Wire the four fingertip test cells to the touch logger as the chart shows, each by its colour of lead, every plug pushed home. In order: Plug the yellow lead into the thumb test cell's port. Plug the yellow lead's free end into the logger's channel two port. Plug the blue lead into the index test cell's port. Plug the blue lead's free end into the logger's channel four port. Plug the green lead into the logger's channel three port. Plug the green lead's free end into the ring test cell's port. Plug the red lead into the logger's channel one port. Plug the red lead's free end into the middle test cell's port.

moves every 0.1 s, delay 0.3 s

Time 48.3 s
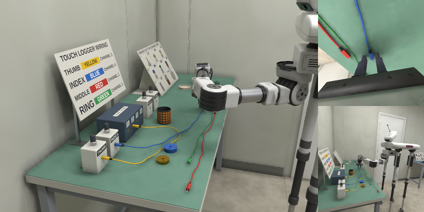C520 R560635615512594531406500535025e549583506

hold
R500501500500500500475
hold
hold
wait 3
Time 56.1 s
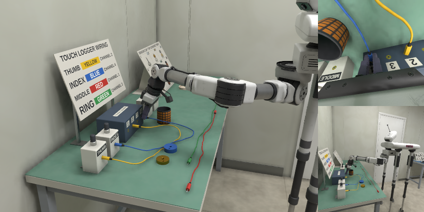C520 R484626565467594510470500405021e560571488

hold
hold
hold
R504490499500499500500e503492498
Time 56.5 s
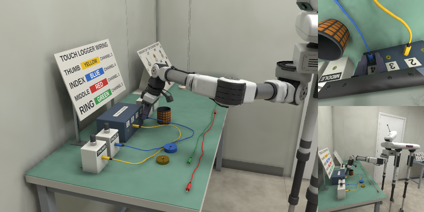C520 R484626565468594510470500405026e560571488

R508479496500497500500e506483497
R512472491500490500500
R515472486500485500500
R518475479500482500500
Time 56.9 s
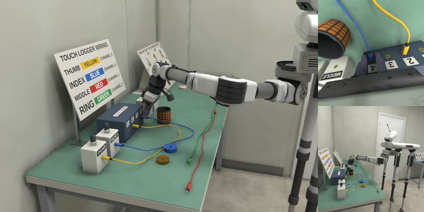C520 R486621564467594509472500404026e561567487

R520480474500482500500
R519487470500482500500e520484484
R519494468500482499500e521486484
R519497466500481499500
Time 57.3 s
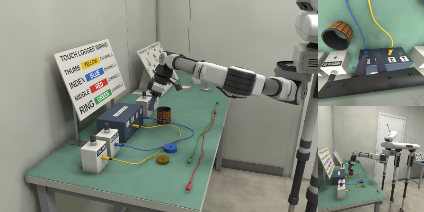C520 R494610554466594500500500400026e568559482

R519499466500481500500e519502482
R519500466500482500500e517510481
R518501466500482500500e518507482
R518500466500482500500e520499485
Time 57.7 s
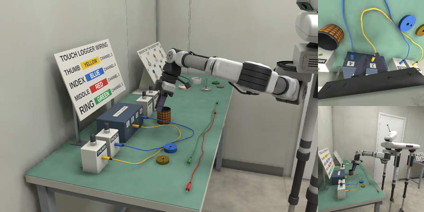C520 R501608541467594491525500403026e577556474

R519500466500482499500e522496486
R520500466500482499500e523495487
R519500466499482500500
R519500466499482500500
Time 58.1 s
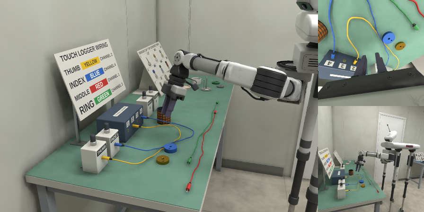C520 R510609524471594482553500415026e586557466

R519501466500481500500
R520504467500482500500
R520507468500482500500e523498491
R518512469500482500500e520499493
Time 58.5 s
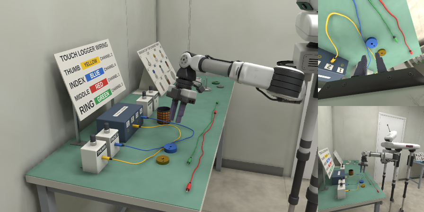C520 R517609510476594475572500431026e596556461

R517518471500482499500e517503493
R515522476500483499500
R512523481499485500500
R509521487499489500500
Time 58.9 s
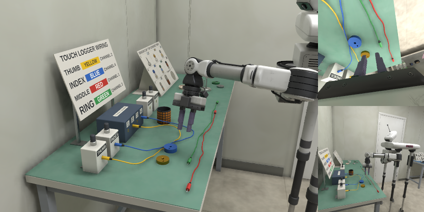C520 R525614497484594470588500453026e605556457

R506517492500494500500
R503510497
hold
hold
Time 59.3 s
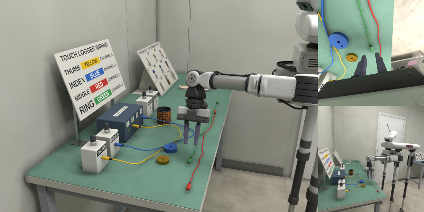C520 R529623491489594467595500468026e608560455

hold
R498507497
R497516494500501500500
R497522492e500507498
R498523492500501500500e500508498
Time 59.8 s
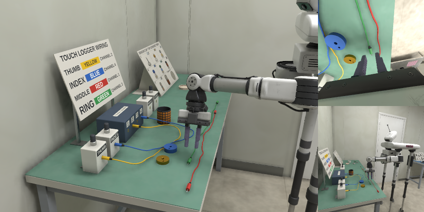C520 R529625490489594467595500469026e608561455

R498518494
R499512496
R499507498
R499504498
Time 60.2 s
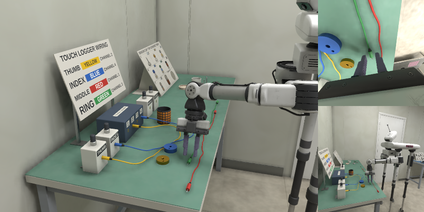C520 R528633487489594468595500467026e608565454

hold
hold
R500501500500500500475
hold
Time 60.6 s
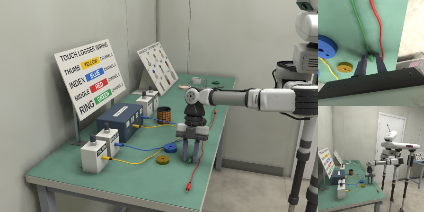C520 R528636486489594468594500467026e608567453

hold
hold
hold
hold
hold
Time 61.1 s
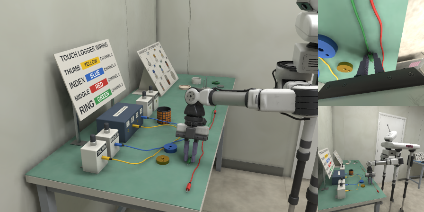C520 R528636486489594468594500467012e608567453

hold
R500494500
R500487500500502500500
R499481501500506500500
R498478503500510500500
R496476506500513500500e505487502
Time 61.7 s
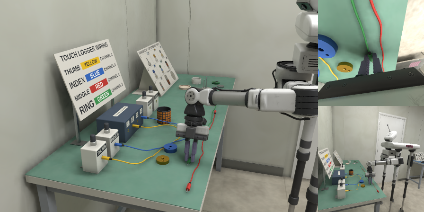C520 R528634486489594468594500467012e608566453

R495475508500514500500
R493476512500514500500
R492479513500514500500
R493483513500512500500
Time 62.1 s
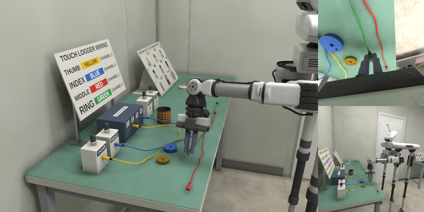C520 R526623489483594470586500450012e611561454

R494487511500509500500
R496493506500505500500
hold
R500500500
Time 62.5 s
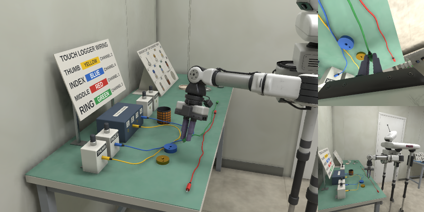C520 R524616493478594474577500436012e609559455

hold
R499500501500501500500
R496496507500504500500
R492492514500508500500e492495504
R487489521500513500500e487495506
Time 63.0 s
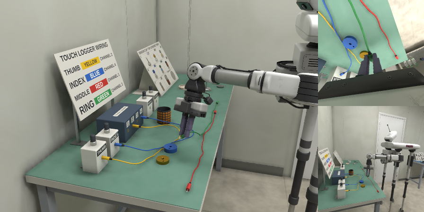C520 R523615494477594474575500434012e609559455

R483488527500517500500e483497507
R482490530500519500500
R482492531500518500500
R481495532500518500500
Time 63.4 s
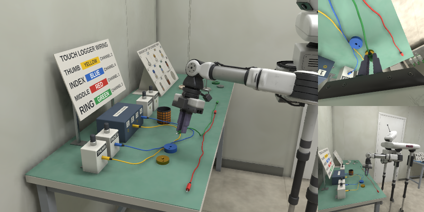C520 R518610503473594479561500421012e603557457

R481497532500519500500
R481499532500518500500e478503510
R481501532500518501500e478503511
R481504531500518501500e478506511
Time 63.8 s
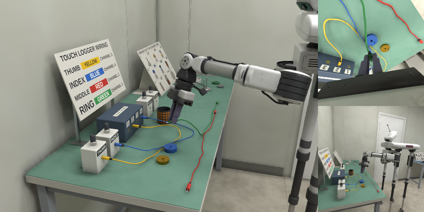C520 R511608516469594486540499408012e593559461

R481506531500518500500e477509512
R480509530500518500500e478511512
R480513528501519500500e479513512
R481517525501519500500
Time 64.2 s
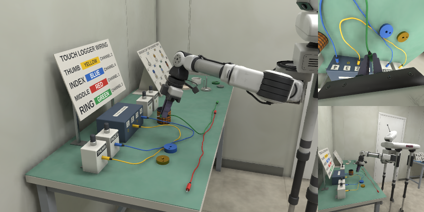C520 R503609529466594495514499401012e583561467

R481519523500518500500
R482521520500516500500
R483522517500513501500
R486520513500507501500
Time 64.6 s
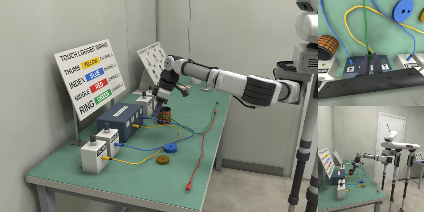C520 R494615541467594505485500401012e574568472

R490516509e490505509
R494509505
hold
hold
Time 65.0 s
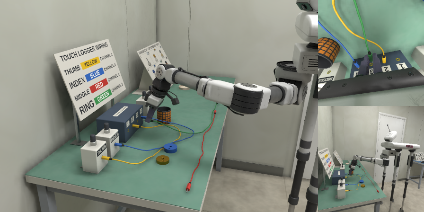C520 R488624548468594510470500405012e568573477

hold
hold
R498500502500501500500
R496500505
R495500506
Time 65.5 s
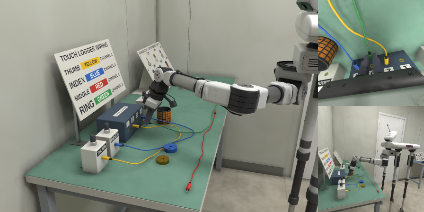C520 R487626549467594510470500405012e568573477

R494500505
R494500503
R494500502
R494500502
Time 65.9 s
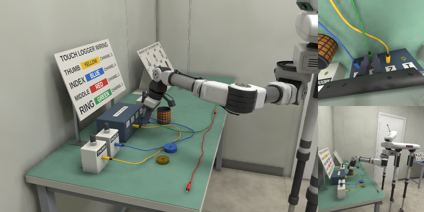C520 R484626552467594510469500405012e566574479

R493500502
R492500502
R490499502
R490499503
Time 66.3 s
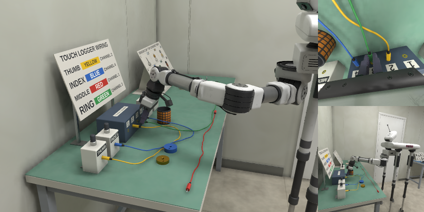C520 R482626552468594510469500405012e564574481

R490499503
hold
R494499501
hold
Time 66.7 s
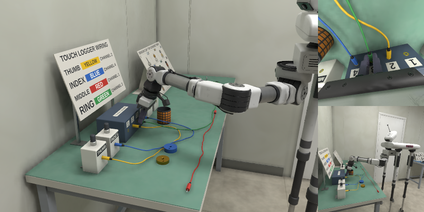C520 R480626553469595510469500405012e562575484

hold
R498500500
R502500499
R503499499
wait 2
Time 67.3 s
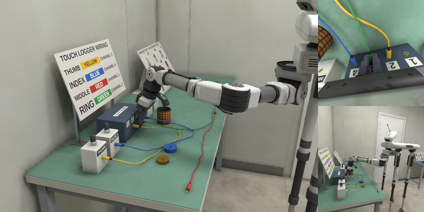C520 R480626553467594510469500405012e563575483

R502499499500500499515
R502499499500500499513
hold
hold
R502499499
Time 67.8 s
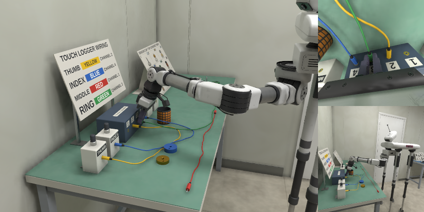C520 R480626553467594511469500405012e563575482

hold
hold
hold
R504489500500501500500e503491498
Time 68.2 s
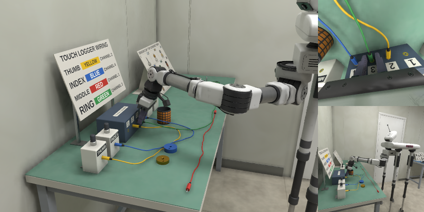C520 R480626553468594511469500405025e563575482

R510477500500503500500e506485496
R519468505500508500500e509484493
R527466512500514500500e509487493
R533473521500517500500e507489495
R537483529500517500500e504493498
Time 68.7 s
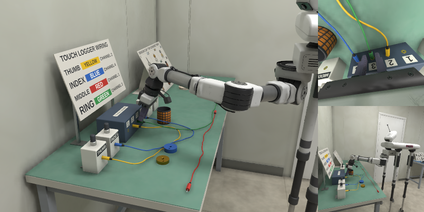C520 R485617554468594512464500407025e566570480

R538492534500517499500e500497501
R538498536500517499500e496501504
R538500537500517500500e494502506
R538500537500517500500e493501508
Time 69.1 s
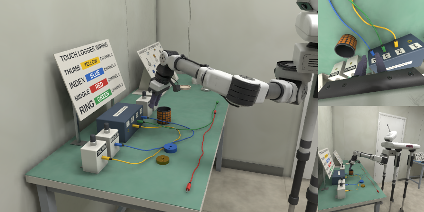C520 R499609563471594519444500417025e568567479

R538501537500517499500e491500511
R538501538500517499500e489501513
R538500537501517500500e488503515
R538500536501517500500e488500517
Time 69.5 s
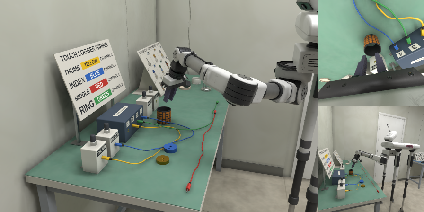C520 R516609579477594525425499434025e565567482

R538500536500517499500
R538500537500518499500
R538500537500517500500e484501526
R538500536500517500500e485498529
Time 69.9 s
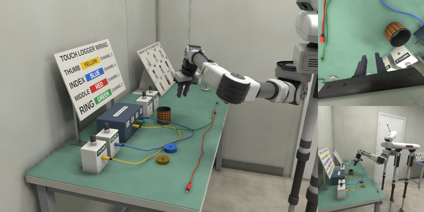C520 R533609594484594530410499455025e559567490

R538500536500517500500e486496530
R538500536501517499500e486499533
R539501536501517499500e486501536
R539503535500517500500e487501538
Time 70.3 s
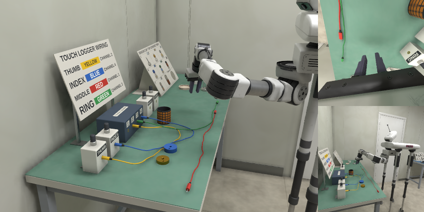C520 R549609610493594533402499480025e553566503

R537509534500517500500e489502539
R535515532500517500500
R530523527500516500500
R525528521501514499500
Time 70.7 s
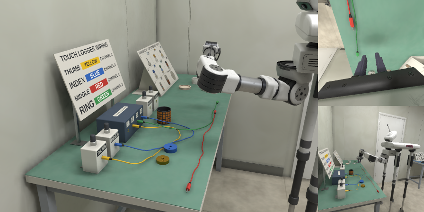C520 R567610625502594534400500506025e547566519

R516526514501509499500
R510520508500505500500
R505510504
R501503501
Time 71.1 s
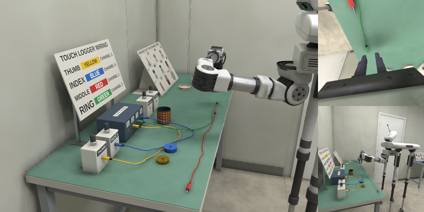C520 R579620636510594532404501528025e544573531

hold
hold
R502507501500501500500e500499501
R503516502
R504522504500501500500
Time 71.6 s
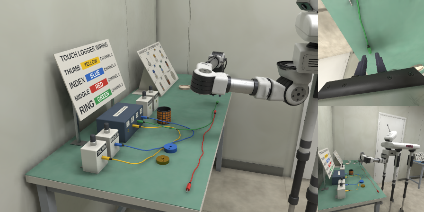C520 R581624637511594532405500531025e544575533

R504523505500501500500
R503518505
R501511504
R501506502
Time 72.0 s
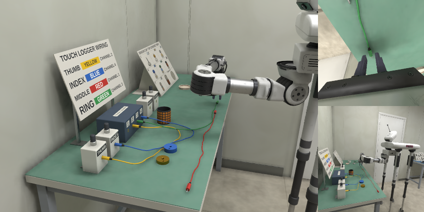C520 R582631638511594532405500532025e544578535

R501503501
hold
R500501500
hold
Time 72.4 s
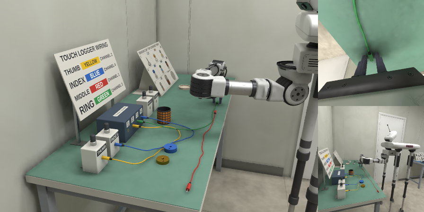C520 R583636640511594532405500533025e543580536

hold
R500501500500500500475
hold
hold
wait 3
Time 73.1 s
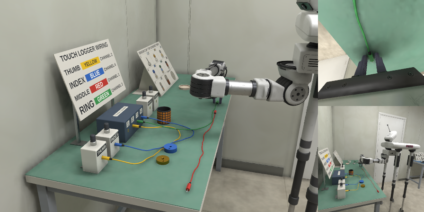C520 R583636640511594532405500533013e543580536

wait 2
R500495500
R500488500500499500500e501490500
R498481500500494500500
R496477500500490500500
R494476498500487500500
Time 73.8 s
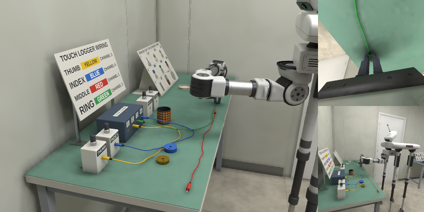C520 R583634640511594532405500532012e544578536

R491475497500486500500
R487476495500486500500
R485478495500486500500e503483490
R486483495500488500500e503485491
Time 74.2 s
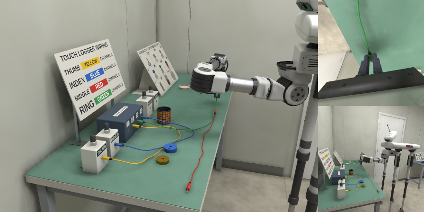C520 R581625639506594533401500517012e544571535

R489488495500491500500
R493493497
hold
hold
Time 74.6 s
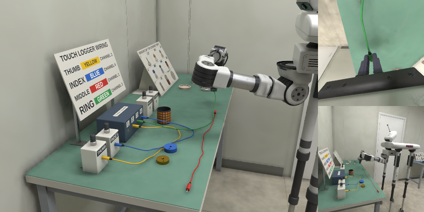C520 R574615637499594534400500496012e546566531

hold
hold
R493496497500495500500
R484492494500490500500
R475489490500486500500
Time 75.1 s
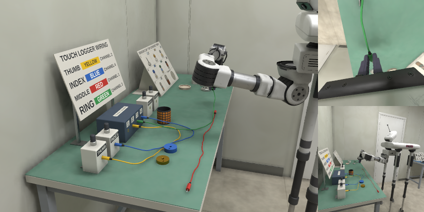C520 R574615637499594534400500496012e546565531

R469488487500482500500e505489484
R466489486500481500500e506488483
R464492485500481501500e506490485
R464496485500481501500e505493486
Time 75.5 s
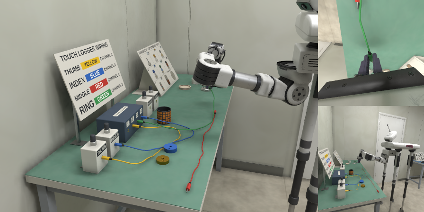C520 R566611634493594533402500479012e547562525

R464498485500481500500e504494488
R464499484500481500500
R464501484500480501500
R464503485500480501500
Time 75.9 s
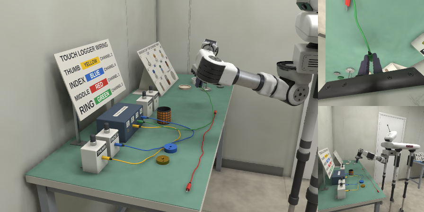C520 R548608627483594529414500449012e549559519

R464505486500481500500
R465508486499481500500e501498498
R466512487499481500500e500499502
R467516490500481501500e499501503
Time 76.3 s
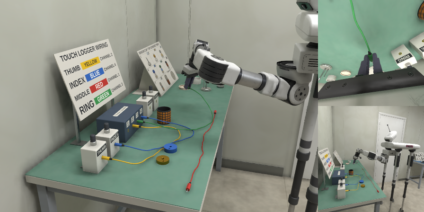C520 R532609621475594523433500426012e550559516

R469519492500481501500
R472521494500483500500
R475522495500486500500
R480521497500492501500
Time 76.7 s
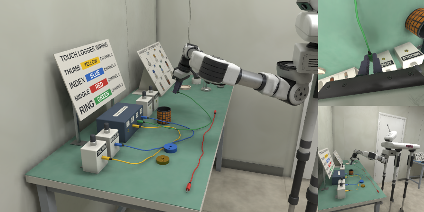C520 R517616616469594514457499410012e550559518

R485517499
R492510500
R498503500500500500500
hold
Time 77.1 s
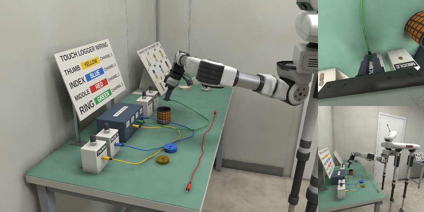C520 R509624615467594510470499405012e548564520

hold
R500500500
hold
R499500501e500498502
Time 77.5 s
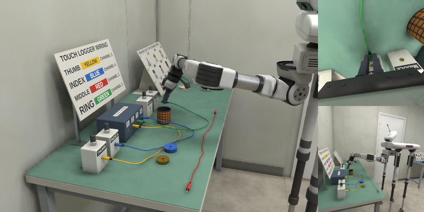C520 R508626615467594510470499405012e547565521

R497501503e500497504
R495501505
R494501505
R493501503
R494501502
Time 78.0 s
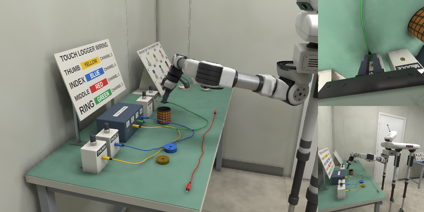C520 R507626616467594510470499405012e547564522

R494500502
R493500503
R492500502
R491501502
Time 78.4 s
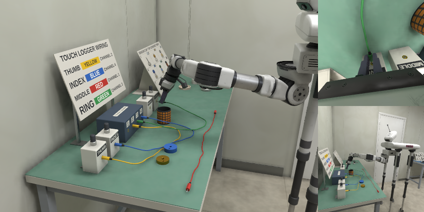C520 R504626617467594510470500405012e547565524

R491501502
R489501503
R489501503
hold
